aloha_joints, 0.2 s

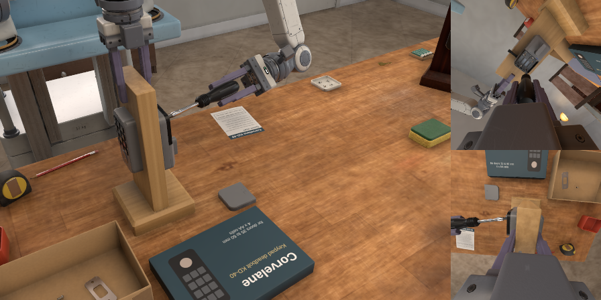R joints -24 30 87 0 62 24, 711 8 285, 1 0 -100, 0 -100 0, 35. L joints 34 63 97 69 97 65, 695 193 221, 20 -98 -2, 68 15 -72, 29. Torso joints 726. Camera 1365 -194 649, -69 41 -60, 52 86 -1
[0.589, 1.091, 1.696, 1.196, 1.686, 1.133, 0.36, -0.422, 0.528, 1.527, -0.004, 1.080, 0.427, 0.44, 0.726]

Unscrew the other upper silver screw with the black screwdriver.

[0.582, 1.091, 1.707, 1.212, 1.693, 1.867, 0.24, -0.426, 0.537, 1.537, -0.002, 1.068, 0.425, 0.31, 0.726]
